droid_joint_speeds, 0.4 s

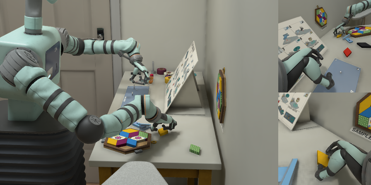R joints 55 30 -59 91 54 -57 80, 520 36 9, -12 43 -90, 97 26 0, 29, tips 13 11 91, 13 68 91, 6 37 62. L joints 1 71 5 107 125 -75 8, 395 360 94, -20 -37 -91, -87 49 0, 31, tips 13 -9 91, 13 -69 91, 5 -37 62. Torso joints 245. Base. Camera 562 -1456 705, -9 94 -34, 100 8 -2

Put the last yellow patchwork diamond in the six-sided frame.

[-0.01, -0.01, 0.00, -0.02, -0.02, 0.02, -0.01, 0.69, 0.000, 0.007, 0.002, 0.000, -0.008, 0.000, 0.000, 0.000, 0.000, 0.00, 0.00, 0.00, 0.00, 0.00, 0.00, 0.00, 0.61, 0.000, 0.000, 0.000, 0.000, 0.000, 0.000, 0.000, 0.000, 0.000, 0.000, 0.000, 0.000, 0.000]
